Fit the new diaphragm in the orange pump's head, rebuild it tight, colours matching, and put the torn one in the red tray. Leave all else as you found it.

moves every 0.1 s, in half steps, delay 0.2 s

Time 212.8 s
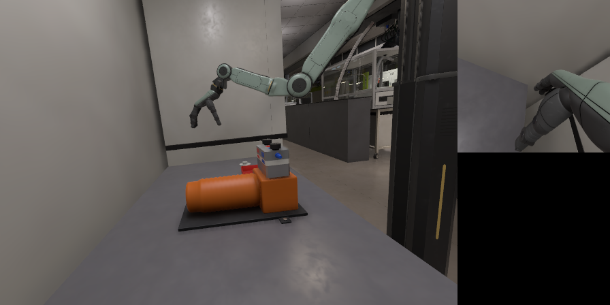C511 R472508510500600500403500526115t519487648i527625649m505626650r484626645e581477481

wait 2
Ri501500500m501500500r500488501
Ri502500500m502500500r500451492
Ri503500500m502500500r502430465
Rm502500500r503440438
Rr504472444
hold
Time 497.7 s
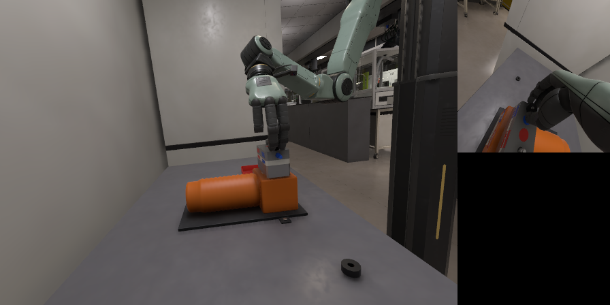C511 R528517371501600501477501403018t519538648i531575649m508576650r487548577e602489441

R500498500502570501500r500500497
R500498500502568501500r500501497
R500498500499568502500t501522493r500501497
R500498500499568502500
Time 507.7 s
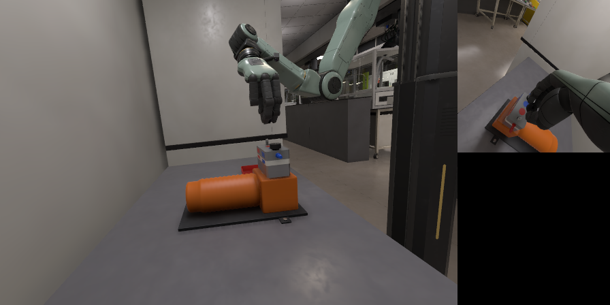C511 R526505391500600500521500402018t519538648i530575649m508575650r487552568e589483445

R500512500502496501500t501519494i499492498m499489495
Rt501517495i499493498m499490496r500500499
R500500500500500500500t501514496i499495499m499491497
R500500500
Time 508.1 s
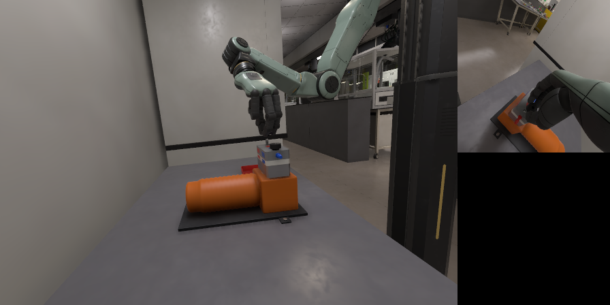C511 R526511391500600500530500404018t519538648i531575649m508575650r487552568e588483445

hold
Rt500513496
R502504501
R502512501m500492496
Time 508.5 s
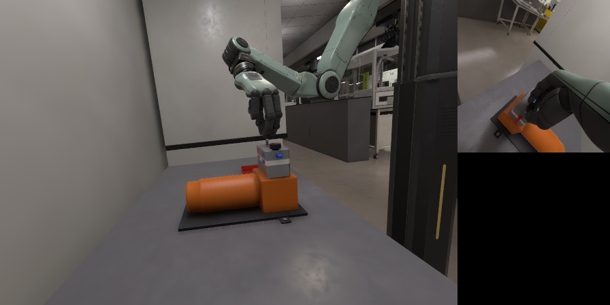C511 R526511391500600501530500405018t519538648i530576650m508575650r487552567e588483445

R502516501
R500518500
R500518500
R502516501499502502500t500515496i500493498m500491497
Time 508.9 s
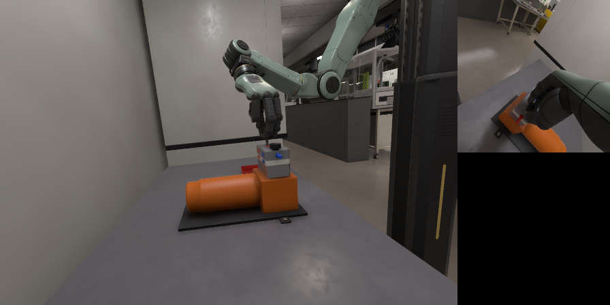C511 R526514392500600500530500404018t519538648i530575650m508575650r487552567e589483445

R500510500499530502500
R500504500500564500500
R502500501500580500500t501516495m499490496
R502502501500584500500t501518495
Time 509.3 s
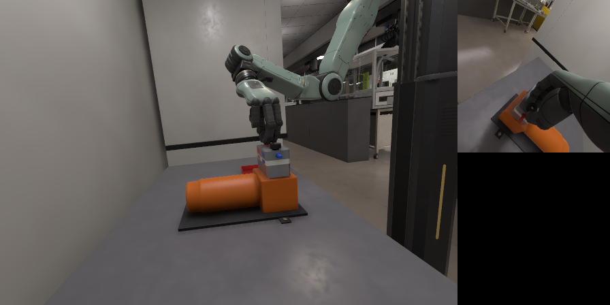C511 R526516391500600500514500401018t519538648i531574650m508575650r487552567e596487447

R500502500499582502500t502519494i498493498m499488495
R500500500499578502500
R500500500500574500500
R500502500502572501500
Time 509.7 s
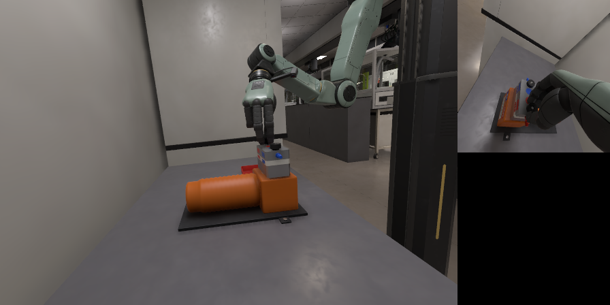C511 R527516391500600500454500411017t518538648i531574649m507575650r487552567e611493450

R500500500502570501500
R500500500502568501500
R500500500500568500500
R500500500500570500500
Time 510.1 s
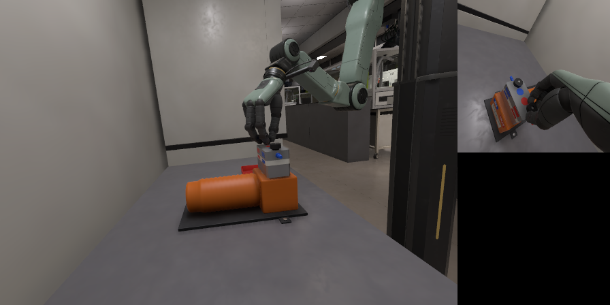C511 R527516391500600500414500449017t518538648i531575650m507575650r487552567e618495449

R500500500502572501500
R500500500502574501500
R500500500502576501500
R500500500503578499500
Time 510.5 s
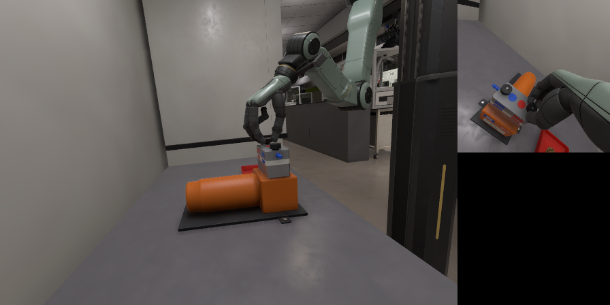C511 R527516391500600500400500501017t519538648i531575650m507575650r487552567e618494444

R500500500501582498500
R500500500500568500500t501511497i499495499m500494498
R500500500500532500500t500501500i500499500m500499500
R502500501500504500500t500499500i500501500m500501500
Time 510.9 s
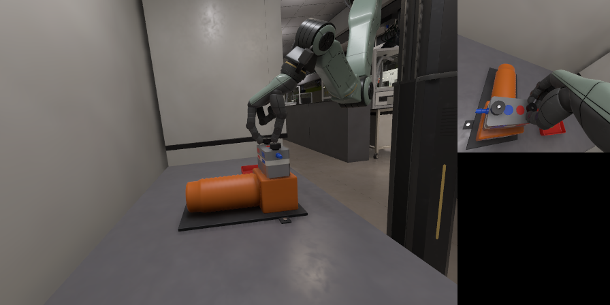C511 R527516391499600500418500557017t519538648i531575650m507575650r487552567e611489433

R502500501500492500500
R500502500501476498500t500500499i500501500m500501500
R499502502501446498500t500499500i500501500
R501500503498426499500t500498500i500502500m500502500
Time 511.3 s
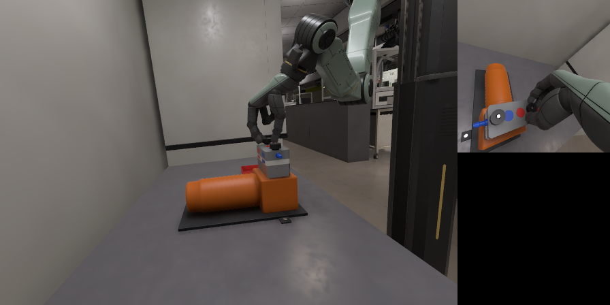C511 R527516391499600500420499560021t519536649i531576650m507577650r487552567e611490434

R501498503497420501500
R499498502499422502500
R499498502499424502500r500499503
R500498500497426501500r500498506
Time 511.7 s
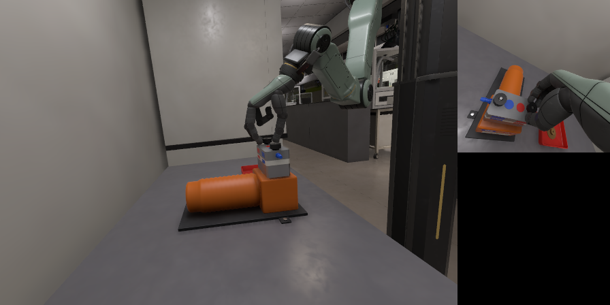C511 R527517391500600500400500510025t519534649i531578650m507578650r487552567e618494444

R500498500497430501500m501500500r500499506
R499498502499432502500r500499506
R499498502498430499500t501499500r500499506
R497498501498430499500r500498505
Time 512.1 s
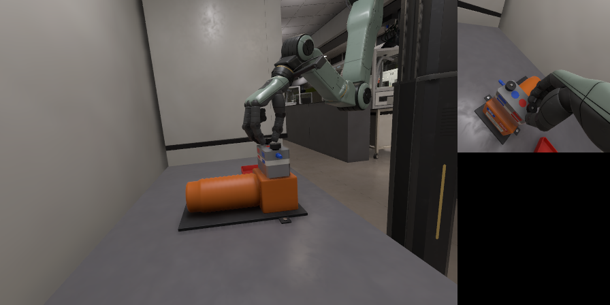C511 R527517391500600500410500456025t519534648i531578650m508578650r487550573e618495449

R497500501498428499500r500499504
R498500499498426499500
R499498502498422499500
R499498502500420500500
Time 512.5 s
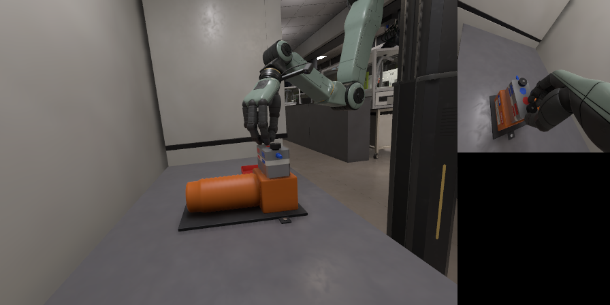C511 R527517391500600500446500416026t520533649i531578650m508578650r487549579e610493450

R497498501500420500500
R497498501499418497500
R498498499499428497500t500502500i500498500m500497500
R498498499500462500500t500505500i500495500m500494500
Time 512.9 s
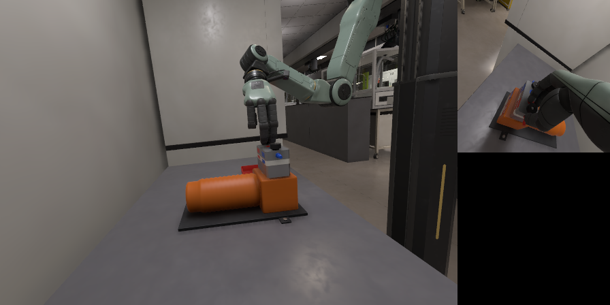C511 R526516391499600500505500400026t520533649i531578650m508578650r487549579e595486447

R502498501501500498500
R503498502501542498500t500501500i500499500
R502500501500572500500t501507498i499497499m500496498r500500499
R502500501500584500500t503516496i498493498m499492496r500500497
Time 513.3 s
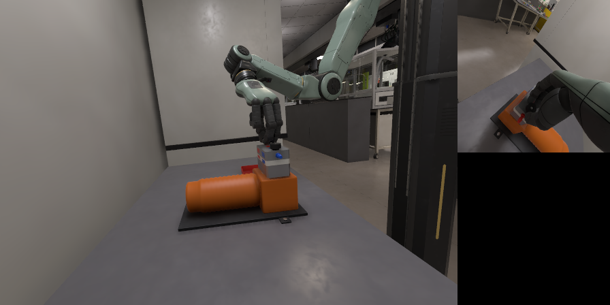C511 R526516391500600500523500403021t519535649i531575650m508575651r487549579e593486446

R502500501500584500500t503523492i498489496m499489494r500500496
R503500499499582502500m499488494
R503500499499578502500t503522493i498488496m500488495r500500497
R503498499500574500500t503523492m500488495r500500497
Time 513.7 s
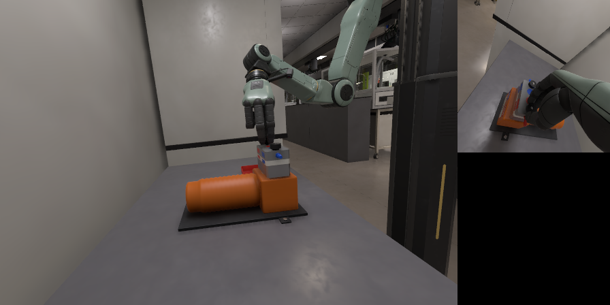C511 R526516391501600500462500407017t519538648i531575650m508574650r487549576e609492450

R501498498502572501500t504524492i498488496r500500497
R501498498501572503500m499487495r500501497
R503498499501570503500r500501497
R501498498499570502500
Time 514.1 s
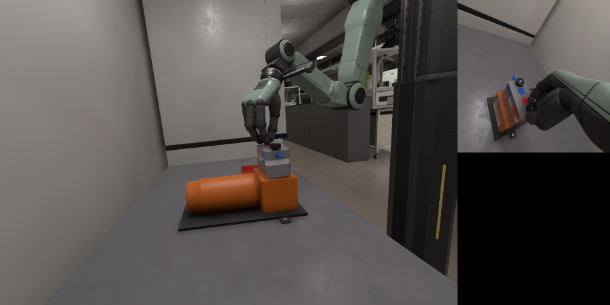C511 R526516391501600500419501441017t519538648i531574650m509574650r487549573e617495450

R501498498500572500500t503522493m499488495r500501497
R501498498502574501500
R501498498502578501500
R501498498500580500500t503521494i498489497m500489496r500501499
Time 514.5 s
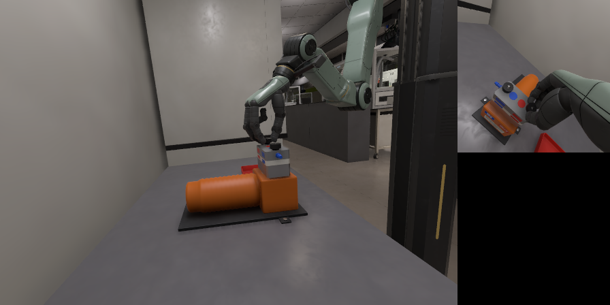C511 R527516391500600499400500491017t519538648i531575650m508573650r487550569e618494445

R498498499500582500500
R498498499502580501500
R501498498502556501500t503519494i499490497m500490496
Rt502517494i499492497m500492496
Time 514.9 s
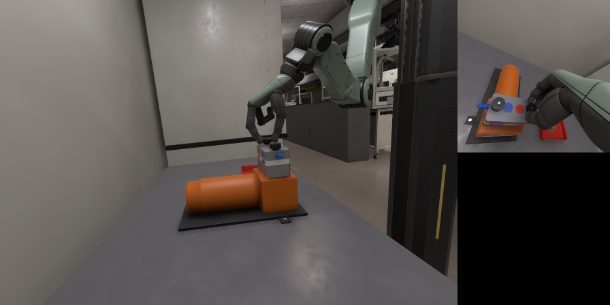C511 R527516391500600499413500549017t519537649i531574650m508573650r487551568e612490434

R500498500t502515496i499492498
Rt502514496i498493498m499492497
Rt502513496m499493497
Rt501505499i500497499m500497499
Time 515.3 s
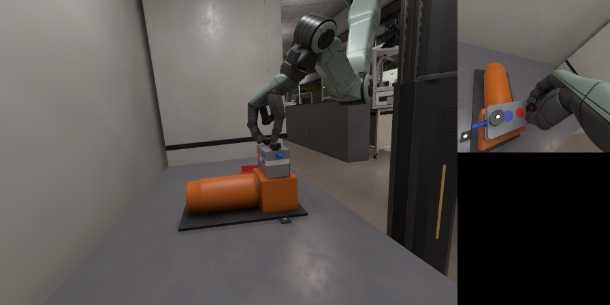C511 R527516391499600500423500563018t520537648i531575650m508574650r487551568e610489432

Rt500500499i501500500m501500500
R500500500500496500500t500499500m501501500
R500500500500488500500i500501500
R500500500500464500500t500499500m500501500
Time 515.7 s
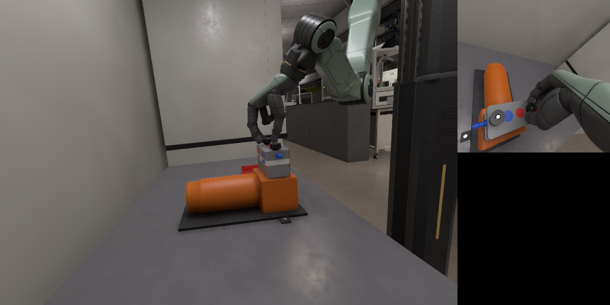C511 R527516391499600500422500563020t520536648i532575650m508574651r487551568e610489432

R500500500500436500500t500498500i499503500m500502500
R500500500500424500500m500503500
R502500501500422500500
R499500502497424501500t500501500
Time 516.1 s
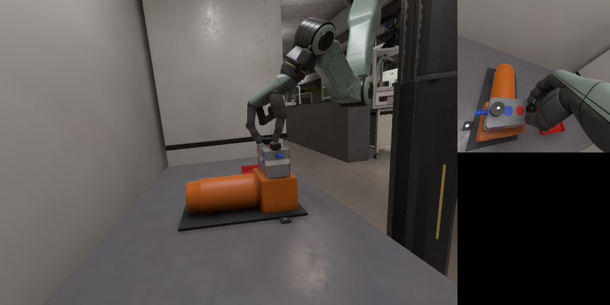C511 R526516391500600500405500532024t519534648i531578650m509577651r487551568e616493440

R499500502497426501500t500501500r500499501
R499500502500430500500m500501500r500498505
R502500501500432500500r500497507
R502500501498432499500m500501499r500498508
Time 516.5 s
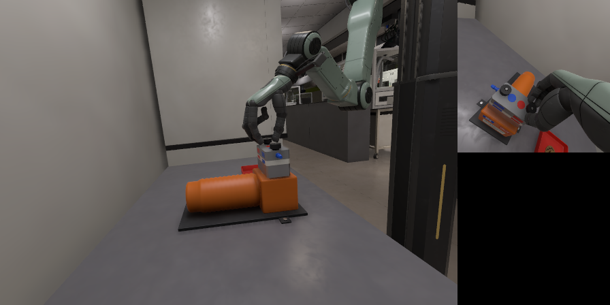C511 R527516391500600500403500475025t519534648i531579650m509578650r487551568e619495448

R499500502498430499500t500499500r500499507
R497500501498430499500
R499502502498428499500
R499502502499424497500r500500501
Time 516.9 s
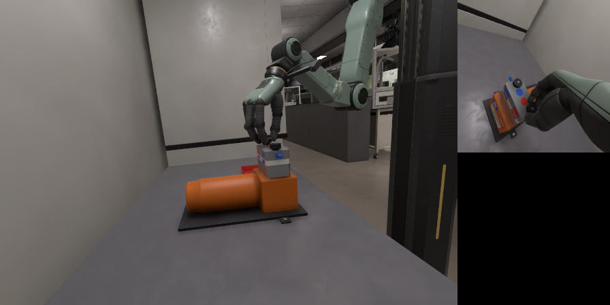C511 R527516391499600500429500430026t519534648i531579650m509579650r487548578e614494450

R499500502501420498500
R499500502501420498500
R499500502499418497500
R499500502499418497500i500499499
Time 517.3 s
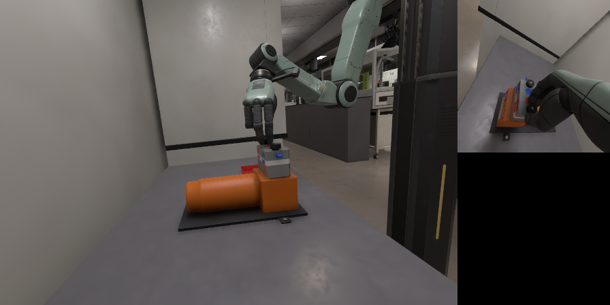C511 R526516391499600500480500402027t519533648i531579650m509579650r487548579e601490448

R500498500501440498500t500503500i500495499m500497500
Rt500505500i500495500m500496500
R502500501501518498500m500496500
R502500501501558498500t500499500i499500500m500499500
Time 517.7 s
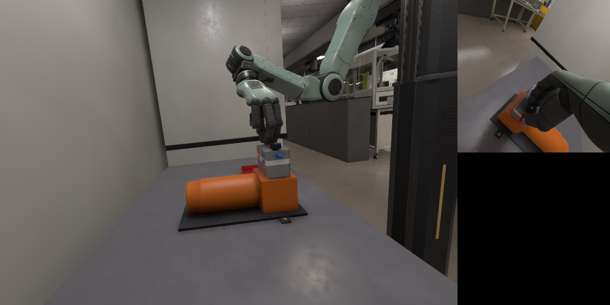C511 R526516391499600500530500404023t519534649i531576650m509578650r487548579e590484445

R502500501500578500500t502509497i499496498m499497498r500500499
R502502501500584500500t503518494i499492497m499492497r500500496
R502500501500582500500t503525492i499488496m499489495
R501500498499580502500t503523493r500500496
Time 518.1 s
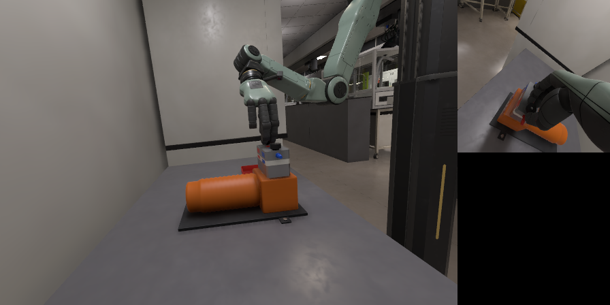C511 R526516391500600500486500401020t519537648i531575650m508576649r487548579e603490449

R501500498499576502500m500489496r500500497
R500498500501572503500r500500497
R498500499502570501500r500501497
R498500499500570500500r500501497
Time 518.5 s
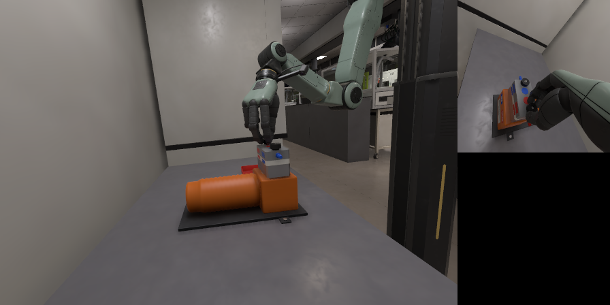C511 R527516391501600499433500426017t519538648i532574649m508575649r487548574e615494450

R500500500500570500500
R500500500502570501500r500501497
R498500499502570501500
R498500499500572500500
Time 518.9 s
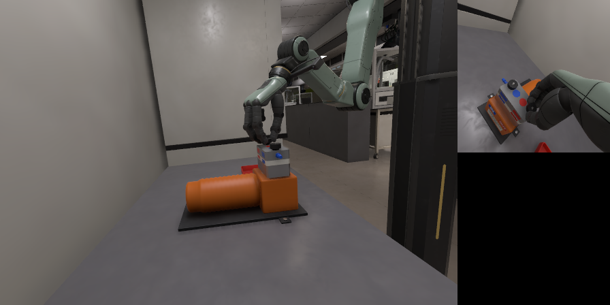C511 R527516391500600499404500470017t519538648i532574649m509575649r487549570e619495448

R500500500500576500500t504523492r500502499
R498500499502580501500
R498500499503582499500
R500500500501572498500t502515496i498493498m499493498
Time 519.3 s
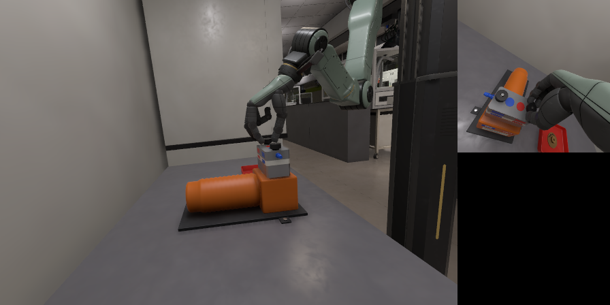C511 R527516391500600499404500527017t519538648i532574649m509575649r487551568e615492439

R499500502501540498500t500504499i500498499m500498499r500499500
R499500502501508498500t500499500i500501500m500501500
R501500503500494500500
R501500503500480500500t501500500i500501500m500501500
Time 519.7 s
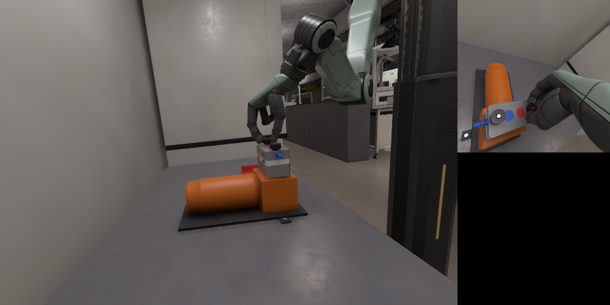C511 R526516391500600500423500563019t519537648i532574649m508576650r487551568e610489432

R499500502500452500500t500500499i500501500m500501500
R499500502500430500500t499499500i500501500m500502500
R501500503500422500500
R501500503498420499500t499500500
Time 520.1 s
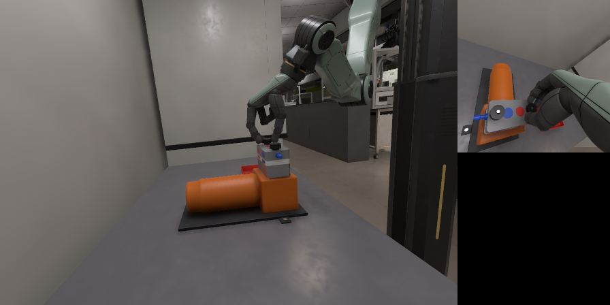C511 R526516391500600500409500541022t520535648i532576649m508577650r487551568e615492439

R500500500497424501500
R500500500497426501500m500499500r500500501
R500500500499428502500
R500498500499430502500
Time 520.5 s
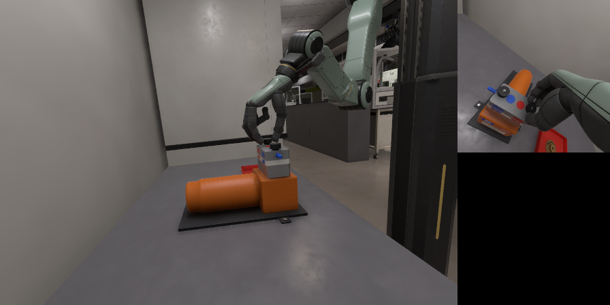C511 R527517391500600500401500484024t519535648i532577650m509578650r487551568e619495447

R500498500498432499500r500499502
R499498502498430499500r500499503
R499500502498428499500
R497500501498426499500m500501500
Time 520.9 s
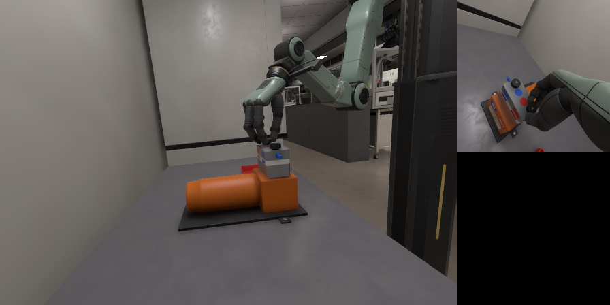C511 R527516391500600501423500436023t519535648i532577650m508578650r487550570e615494450

R498500499498424499500
R500500500498422499500
R499498502500420500500
R497498501501418498500
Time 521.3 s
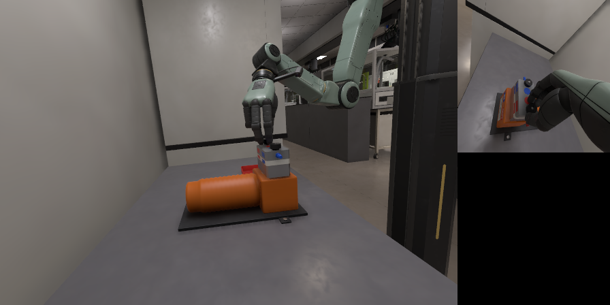C511 R526517391500600500471500404024t519535648i532577650m509578650r487550572e604491449

R498500499501424498500i499499500m500499500r500498508
R500500500501454498500t501504500i499496500m500495500
R500498500501492498500
R502498501500534500500t500500501i500501500m500496500
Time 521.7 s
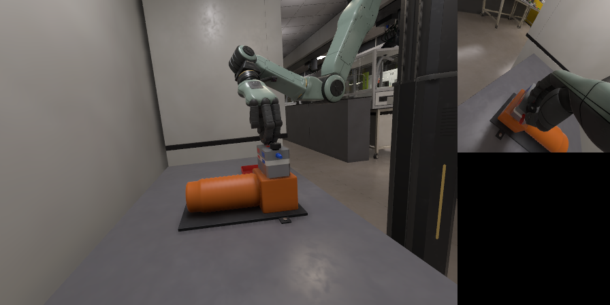C511 R526517391500600500527500404023t519535648i531577650m508578650r487548576e590484445

R503500502500568500500t501507498i499497499m499497498r500501499
R502500501500582500500t502517495i498492498m499494497r500500497
R502500501500584500500t503525491i498488496m499490495r500500496
R501500498499582502500t503523492
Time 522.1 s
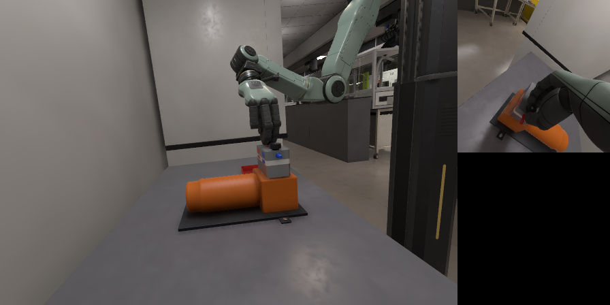C511 R526516391500600500496500400020t519537648i531576650m508576650r487548579e600489448

R501500498499578502500t503523492i498487496m500488495r500500497
R501498498499574502500r500500497
R500498500502572501500r500500497
R500498500502570501500i498488496r500501497
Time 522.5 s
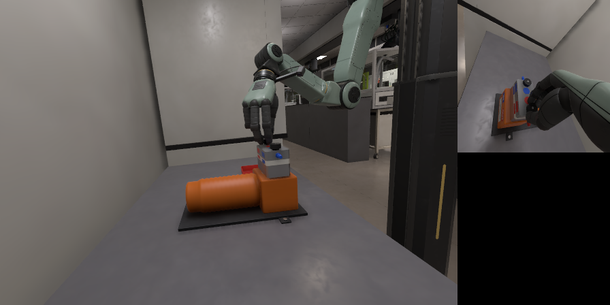C511 R527517391501600499439500421017t518538648i531574650m508575649r487548575e614494450

R500498500502568501500r500501497
R500498500502568501500
R500500500500570500500r500501497
R500498500500572500500
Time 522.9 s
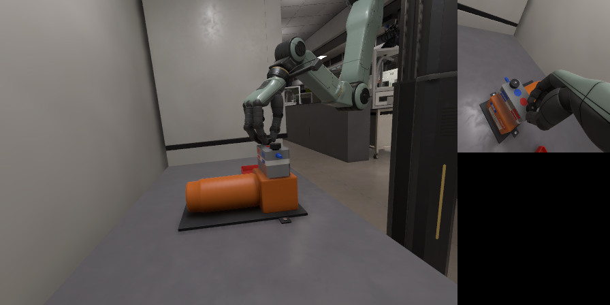C511 R527517391500600500407500462017t519538648i531574650m509575649r487549571e619495448

R500498500502574501500
R498500499502578501500m499489496r500502499
R500498500500580500500
R500498500500582500500
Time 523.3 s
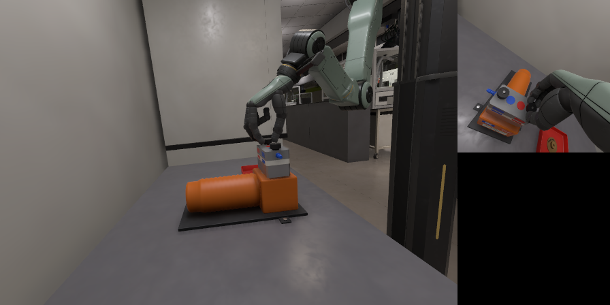C511 R527517391500600500402500518017t519538648i531574650m509575649r487550568e616493441

R499498502503560499500
R499498502503526499500
hold
hold
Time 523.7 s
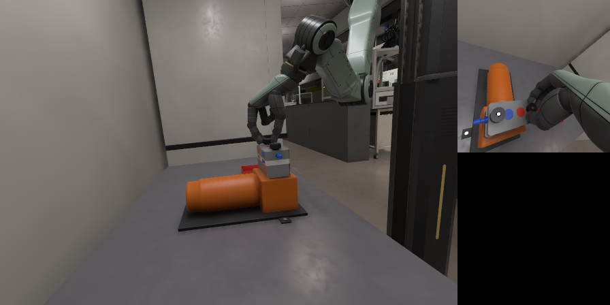C511 R526517391499600500422499563017t519538648i531574650m508575650r487552568e610489432

Rt502516495i499492497m500492497
R499498502498496499500t500505499i500498499m500498499
R500498500498492499500t499500500i500501500m500501500
R500498500500486500500t500499500
